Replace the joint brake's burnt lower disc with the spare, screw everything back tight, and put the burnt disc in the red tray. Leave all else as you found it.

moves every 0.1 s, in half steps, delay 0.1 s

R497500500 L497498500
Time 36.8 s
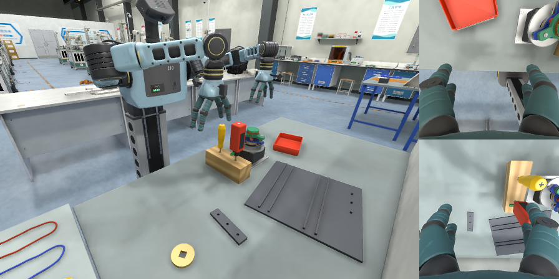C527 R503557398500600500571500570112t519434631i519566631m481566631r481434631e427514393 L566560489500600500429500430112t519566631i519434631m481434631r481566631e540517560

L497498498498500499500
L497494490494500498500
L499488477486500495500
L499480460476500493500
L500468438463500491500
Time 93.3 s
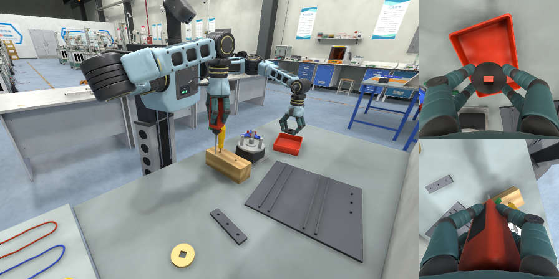C527 R507557401501600501476499597016t519485629i519517630m481519631r481483630e442520363 L605602474500600500569500428039t519527630i519471631m481471631r481528631e559527532

L504580505
L500562503
L498544503
L496532502
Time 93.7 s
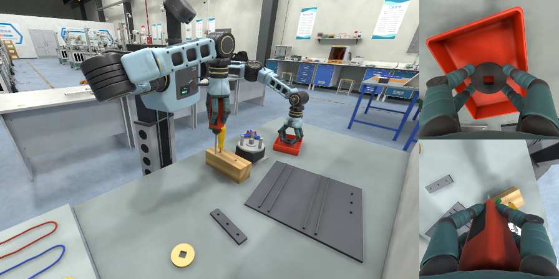C527 R507557401501600501476499597016t519485629i519517630m481519631r481483630e442520363 L606614474500600500569500428039t519527630i519471631m481471631r481528631e559533530

L499518502
hold
hold
hold
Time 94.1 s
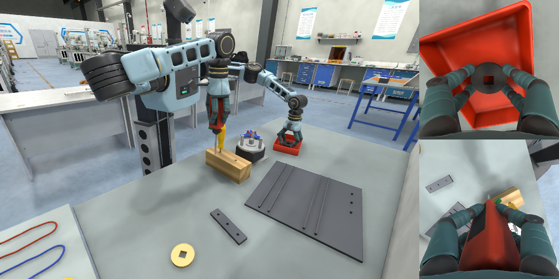C527 R507557401501600501476499597016t519485629i519517630m481519631r481483630e442520363 L606616474500600500569500428039t519527630i519471631m481471631r481528631e559535529

Lt499493498i501513497m501512497r501488497
L498496503t500498499i500504499m500504499r500496499
L498490503t500501500i500499500m500499500r500501500
L498482503t500503500i500497500m500497500r500503500
L497470500t500505500i500495500m500495500r500505500
L497458500500498500500t500510500i500491500m500491500r500509500
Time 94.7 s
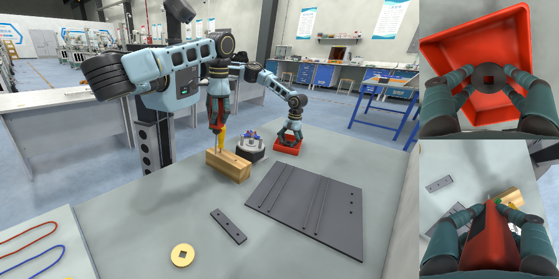C527 R507557401501600501476499597016t519485629i519517630m481519631r481483630e442520363 L606614474500600500569500428046t519531630i519468631m481468631r481531631e559533530

L497450500500484500500i500493500m500493500
L496450502500470500500t500505500m500497500r500504500
L492456497500458500500i500499500
L484464488500454500500
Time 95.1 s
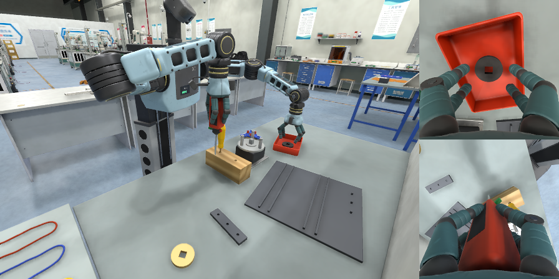C527 R507557401501600501476499597016t519485629i519517630m481519631r481483630e442520363 L606606474500600500578500437060t519538630i519462631m481462631r481538631e559529532

L476472483500452500500e498474489
L470476476500450500500e497480490
L467478474500450500500e496480488
L465478473499452502500
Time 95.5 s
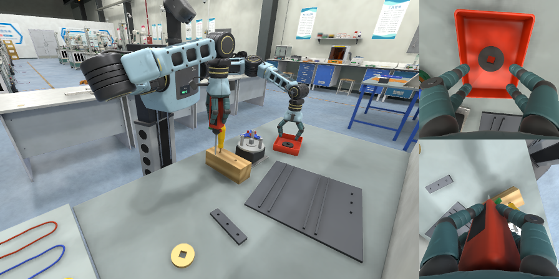C527 R507557401501600501476499597016t519485629i519517630m481519631r481483630e442520363 L602602470501600500592499462060t519538630i519462631m481462631r481538631e559525531

L465480473499452502500
L465480473499452502500
L465480473500452500500
L465480473500452500500
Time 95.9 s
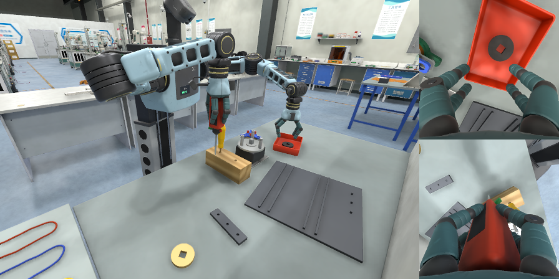C527 R507557401501600501476499597016t519485629i519517630m481519631r481483630e442520363 L596599465500600500599500488060t519538630i519462631m481462631r481538631e558523529

L465480473500452500500
L465480473499452502500
L472482477499460502500
L478486482500468500500
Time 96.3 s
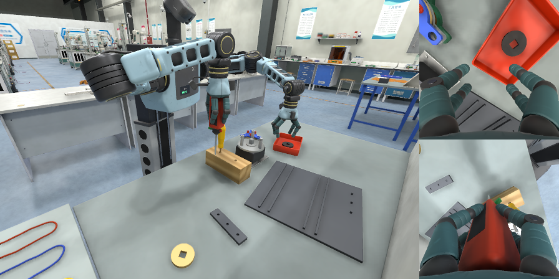C527 R507557401501600501476499597016t519485629i519517630m481519631r481483630e442520363 L591596460500600500599500515060t519538630i519462631m481462631r481538631e557520527

L487492491
L492496497
hold
hold
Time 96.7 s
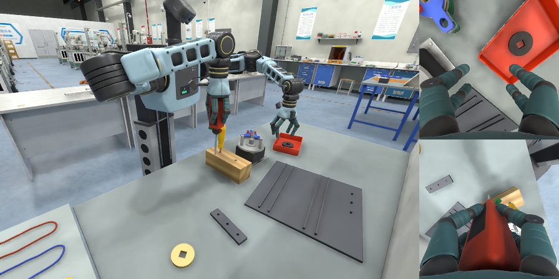C527 R507557401501600501476499597016t519485629i519517630m481519631r481483630e442520363 L590595459500600500597500523060t519538630i519462631m481462631r481538631e557519526

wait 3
B501499495
B502498487
B504497477
B505495467
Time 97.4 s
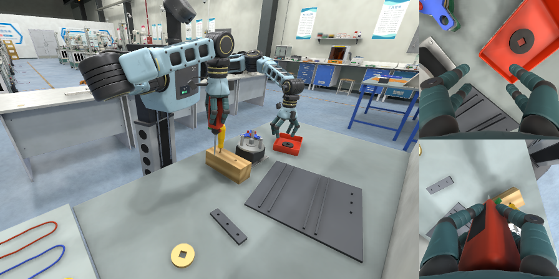C527 R505556399501600501478499597016t519485629i519517630m481519631r481483630e438520363 L589595456500600500598500521060t519538630i519462631m481462631r481538631e559519522

B506494458
B507492449
B509491441
B510490434
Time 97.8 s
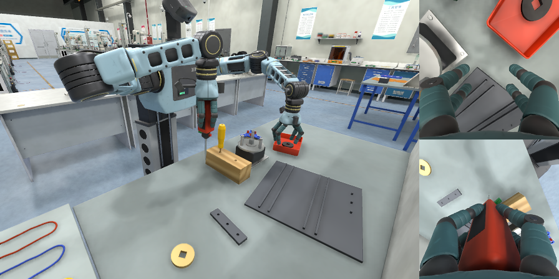C527 R494557389501600501490499600016t519485629i519517630m481519631r481483630e422520361 L585595434500600500600500508060t519538630i519462631m481462631r481538631e563519502

B511489429
B511488424
B512487419
Rt499527485i500459472m500457469 B512487415
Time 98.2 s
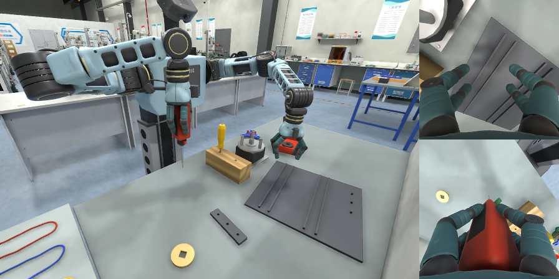C527 R474557376501600501511499599016t519485629i519517630m481519631r481483630e396520364 L572595401500600500599500488060t519538630i519462631m481462631r481538631e564519471

B513487414
B513486414
B513486414
B512487415
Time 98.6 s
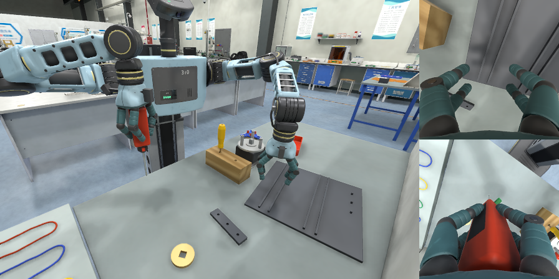C527 R446557366501600501535499594016t520485629i519517630m481519631r481483630e368520373 L548595367500600500593500464060t519538630i519462631m481462631r481538631e557519436

B512488418
B511488423
B511488428
B510490433
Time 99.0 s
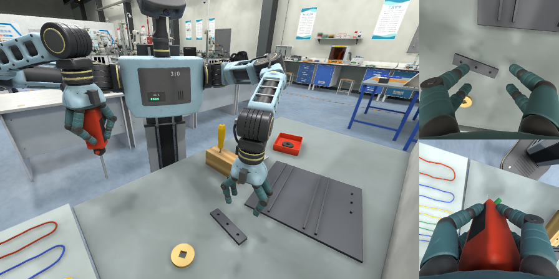C527 R419557363501600500555499583016t520485629i519517630m481519631r481483630e346520387 L518595341500600500582500443060t519538630i519462631m481462631r481538631e544519407

B509491440
B507492448
B506493457
B505495466
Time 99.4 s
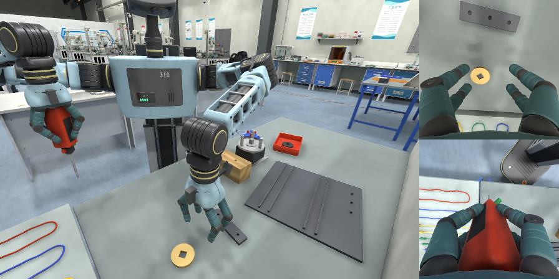C527 R400557365501600500568499573016t520485629i519517630m481519631r481483630e332520400 L494595326500600500572500431060t519538630i519462631m481462631r481538631e531519388

B504497475
B503498485
hold
hold
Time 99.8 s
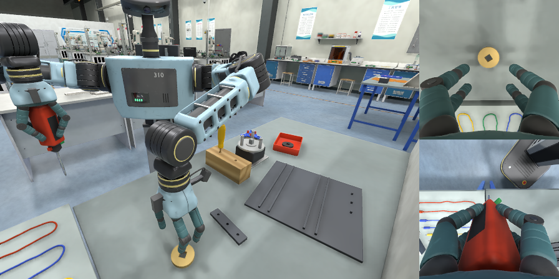C527 R393557366501600500573499569016t520485629i519517630m481519631r481483630e328520404 L484595322500600500567500426060t519538630i519462631m481462631r481538631e526519383

hold
hold
hold
L500506503t499498500i500502500m500502500r500498500
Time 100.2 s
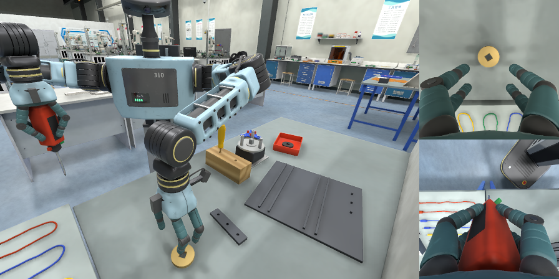C527 R393557366501600500573499569016t520485629i519517630m481519631r481483630e328520404 L484595322500600500568500426060t519538630i519462631m481462631r481538631e527519383

L502516504500498500500t499496500i500505500m500505500r500495500
L505536506500496500500t500499500i500501500m500501500r500499500
L507554510500492500500t500499500m500501500
L509574511500490500500i500499500
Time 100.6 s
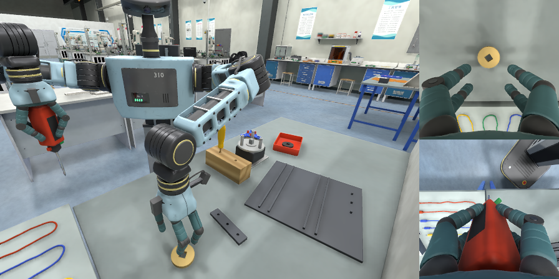C527 R393557366501600500573499569016t520485629i519517630m481519631r481483630e328520404 L484598322500600500568500427055t519536630i519464631m481464631r481535631e527522383

L509582511500488500500
L507580510
L507566507499494502500
L505550506
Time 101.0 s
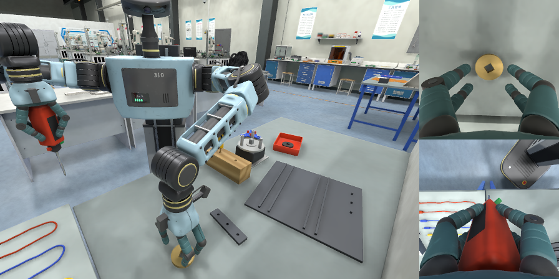C527 R393557366501600500573499569016t520485629i519517630m481519631r481483630e328520404 L485611324500600500572500431056t518536630i519464631m481464631r481536631e526528382

L504534505
hold
hold
hold
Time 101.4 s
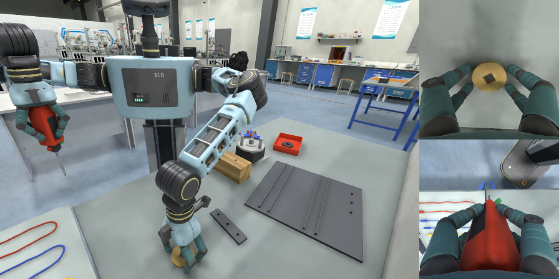C527 R393557366501600500573499569016t520485629i519517630m481519631r481483630e328520404 L486617324500600500573500432056t518536630i519464631m481464631r481536631e526530382

L502500501
hold
Lt500495500i500505500m500505500r500495500
hold
Lt500495500m500505500
Lt500496500i500505500m500505500r500495500
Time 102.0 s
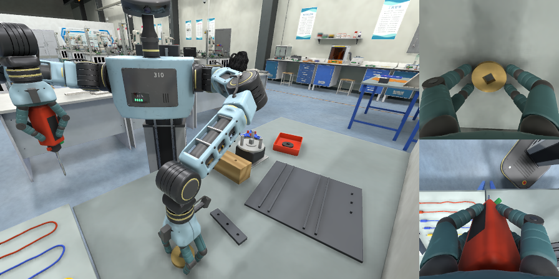C527 R393557366501600500573499569016t520485629i519517630m481519631r481483630e328520404 L486617324500600500573500432049t519532630i519467631m481468631r481533631e526530382

Lt500496500i500505500m500505500r500495500
Lt500501500m500499500r500495500
Li500505500m500499500r500499500
Lt500497500i500504500m500505500r500496500
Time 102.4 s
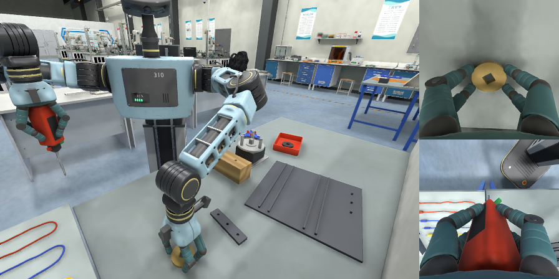C527 R393557366501600500573499569016t520485629i519517630m481519631r481483630e329520404 L486617324500600500573500432045t519531631i519469631m481468631r481530631e526530382

Lt500495500i500506499m500507499r500494499
hold
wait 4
L500494503
L500480503
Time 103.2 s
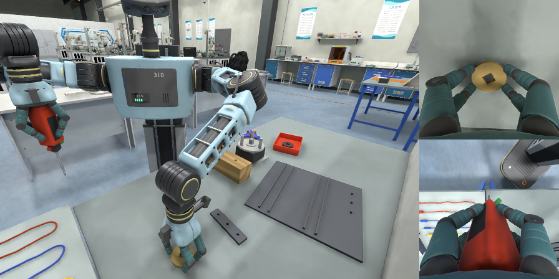C527 R393557366501600500573499569016t520485629i519517630m481519631r481483630e329520404 L486617324500600500573500432043t519529631i519470631m481470631r481529631e526530382

L500460503500500500500
L500438503
L489420512500502500500
L467408526500504500500
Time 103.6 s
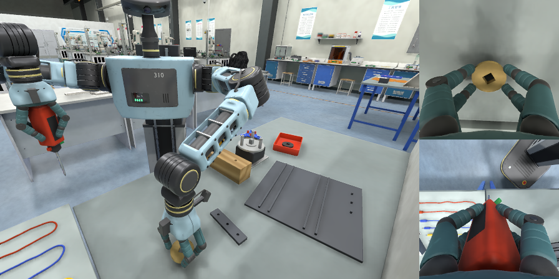C527 R393557366501600500573499569016t520485629i519517630m481519631r481483630e328520404 L485609324500600500573500432043t519529631i519470631m481470631r481529631e528526382

L441402544500506500500
L421404556
L410406564500506500500e475442504
L406408566e466444503
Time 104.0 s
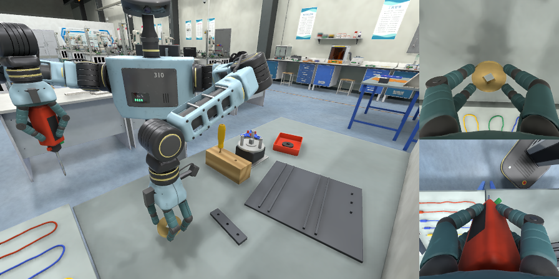C527 R393557366501600500573499569016t520485629i519517630m481519631r481483630e328520404 L474593332500600499571499430043t519529631i519470631m481470631r481529631e527516384

L405410568503506500500e460446504
L405410568503506500500
L409414565
L418422560502504501500
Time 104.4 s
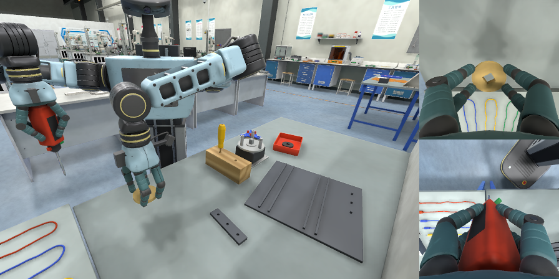C527 R393557366501600500573499569016t520485629i519517630m481519631r481483630e329520404 L458578342500600499569499427043t519529631i519470631m481470631r481529631e520507385

L435438550502504501500
L453454535
L471472524
hold
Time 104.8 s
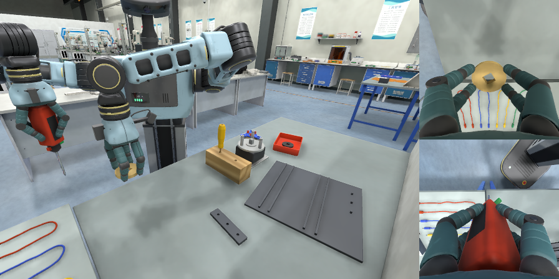C527 R393557366501600500573499569016t520485629i519517630m481519631r481483630e329520404 L449570348500600500568500426043t519529631i519470631m481470631r481529631e515503385

hold
L502496504
hold
hold
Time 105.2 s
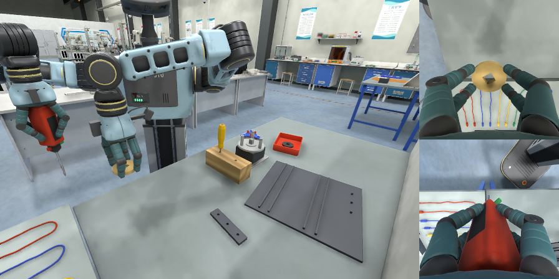C527 R393557366501600500573499569016t520485629i519517630m481519631r481483630e329520404 L448569349500600500568500426043t519529631i519470631m481470631r481529631e515503385

hold
hold
L503500502
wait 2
B500500502
L503498502 B499501508
B497503518
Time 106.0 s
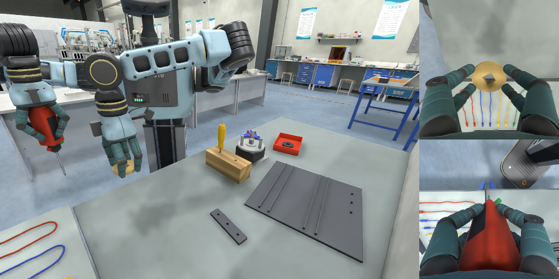C527 R393557366501600500572499569016t520485629i519517630m481519631r481483630e329520403 L449569349500600500568500427043t519529631i519470631m481470631r481529631e516503386

B495504528
B494505538
B492506546
B491508555
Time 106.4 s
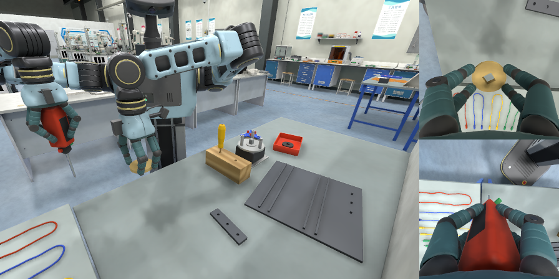C527 R405557364501600500565499576016t520485629i519517630m481519631r481483630e337520395 L462569353500600500575500434043t519529631i519470631m481470631r481529631e525503396

B489509562
B488509569
B487510574
B487510579
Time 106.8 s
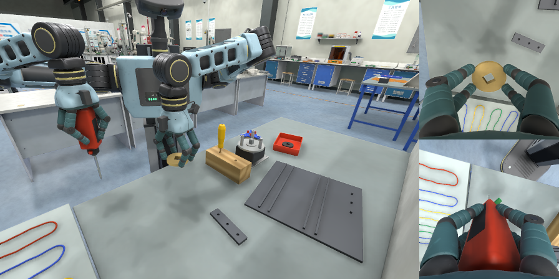C527 R428557363501600500549499587016t520485629i519517630m481519631r481483630e355520381 L486569363500600500586500449043t519529631i519470631m481470631r481529631e539503418

B486511582
B485511585
B485512586
B485511587
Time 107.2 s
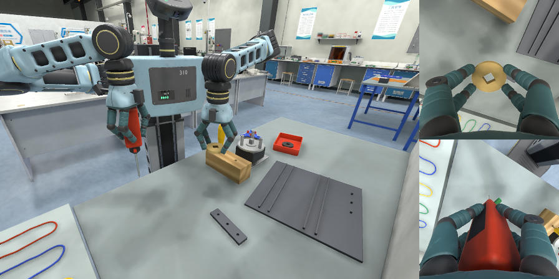C527 R455557368501600501527499596016t520485629i519517630m481519631r481483630e381520368 L512569382500600500596500471043t519529631i519470631m481470631r481529631e551503448

B486511585
B486511583
B487511580
B487510576
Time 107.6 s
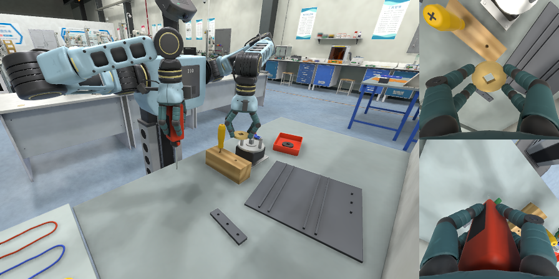C527 R481557380501600501503499600016t520485629i519517630m481519631r481483630e409520362 L533569407500600500600500495043t519529631i519470631m481470631r481529631e555503480

B488509570
B489509564
B490508556
B492507548
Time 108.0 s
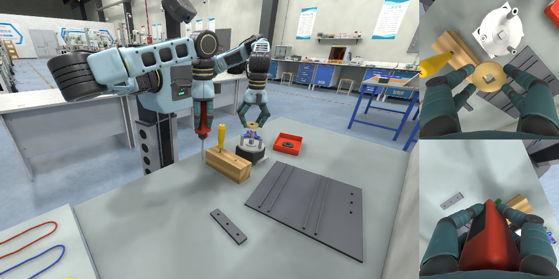C527 R499557394501600501485499599016t520485629i519517630m481519631r481483630e431520362 L544569430500600500599500514043t519529631i519470631m481470631r481529631e552503505

B493505540
B495504531
B497503521
B499502510
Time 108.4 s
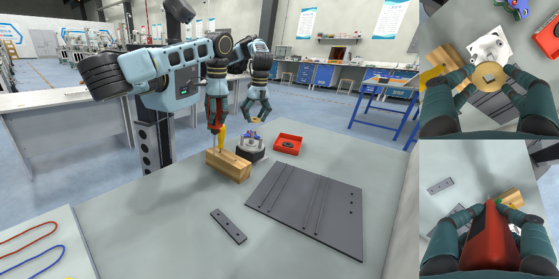C527 R506557401501600501476499597016t520485629i519517630m481519631r481483630e442520364 L549569441500600500597500523043t519529631i519470631m481470631r481529631e549503517

hold
hold
hold
hold
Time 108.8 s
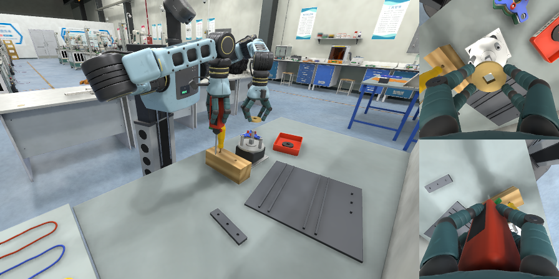C527 R507557401501600501475499597016t520485629i519517630m481519631r481483630e442520364 L549569442500600500597500523043t519529631i519470631m481470631r481529631e549503518

hold
hold
hold
hold
L498506503
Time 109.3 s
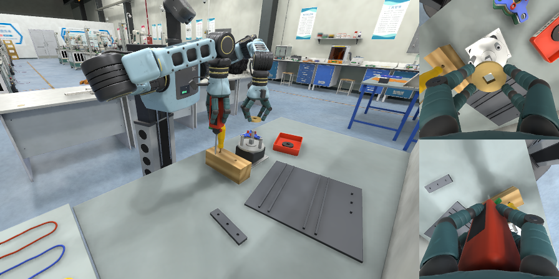C527 R507557402501600501475499597016t520485629i519517630m481519631r481483630e442520364 L549569442500600500597500523043t519529631i519470631m481470631r481529631e549503518

L498518503
L498540503
L499560502
L497578500
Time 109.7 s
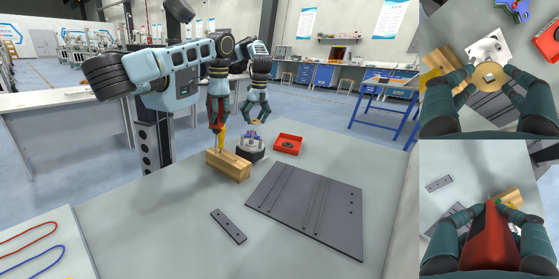C527 R507557402501600501475499597016t520485629i519517630m481519631r481483630e442520364 L549574442500600500597500523043t519529631i519470631m481470631r481529631e550505517

L497586500
L499578502
L498564503
L498546503
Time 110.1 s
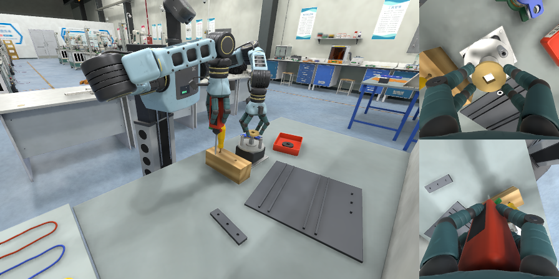C527 R507557402501600501475499597016t520485629i519517630m481519631r481483630e442520364 L549588441500600500597500523043t519529631i519470631m481470631r481529631e552510515

L498536503
L498530503
L498530503
L499528504
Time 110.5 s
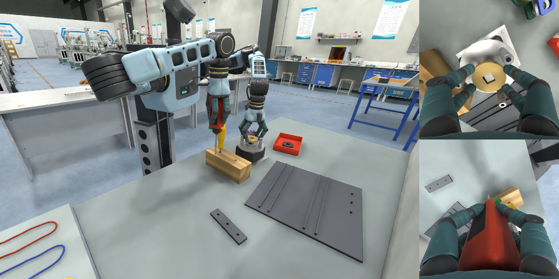C527 R507557402501600501475499597016t520485629i519517630m481519631r481483630e442520364 L548594441500600500597500523043t519529631i519470631m481470631r481530631e552513514

L500526503
hold
hold
L498500503
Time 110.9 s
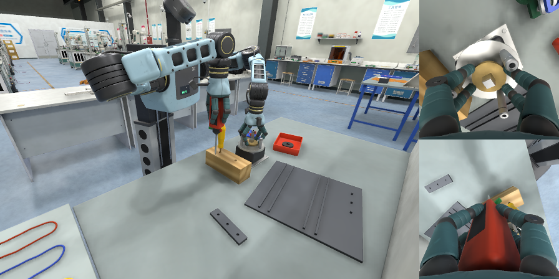C527 R507557402501600501475499597016t520485629i519517630m481519631r481483630e442520364 L549597441500600500597500523043t519529631i519470631m481470631r481529631e552515513

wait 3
Lt500498500i500502500m500503500r500497500
L499494502t500501500i500501500m500501500r500501500
L499486502t500502500i500498500m500498500r500502500
L499472502t500504500i500496500m500496500r500504500
L499450504t500511500i500489500m500489500r500510500
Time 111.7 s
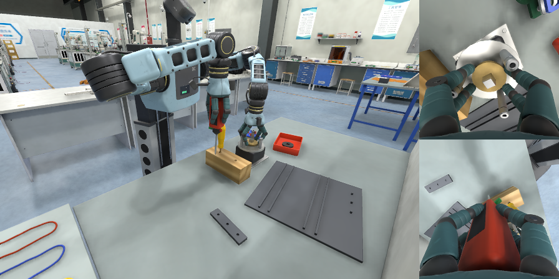C527 R507557402501600501475499597016t520485629i519517630m481519631r481483630e442520364 L549596441500600500597500523046t519531631i519469631m481469631r481531631e552514513

L499432504500504500500
L500430507500516500500t500506500m500493500
L499442512500530500500
L500462524500542500500m500499500
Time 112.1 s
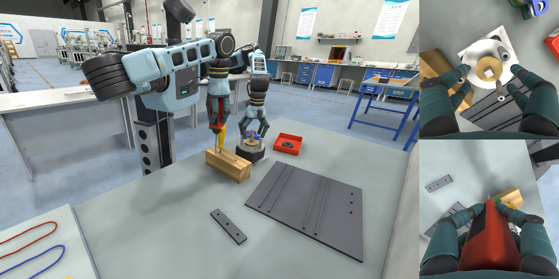C527 R507557402501600501475499597016t520485629i519517630m481519631r481483630e442520364 L549586442500600500598500519065t519541631i519460631m481459631r481540631e552510516

L503480537500546500500
L504492550500548500500
L505498555500548500500
L504498557500548500500
